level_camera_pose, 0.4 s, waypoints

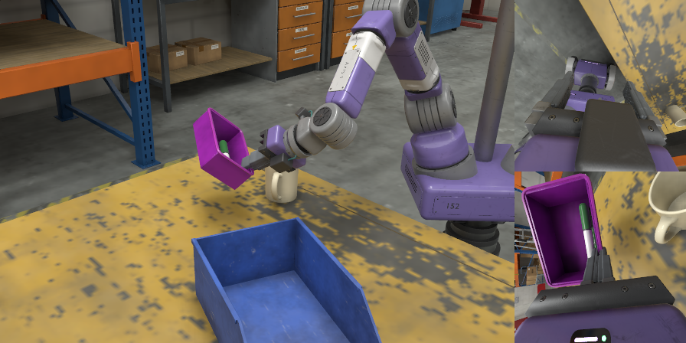R -16 509 1093, -73 55 41, 68 66 32, 2. L 550 407 933, 0 100 0, -100 0 4, 94. Camera 648, 0 43 90, 100 0 0
R496627523427555541568566532002 L638602483500600500400500504094

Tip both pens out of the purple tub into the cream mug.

R500632526428538559559578521000
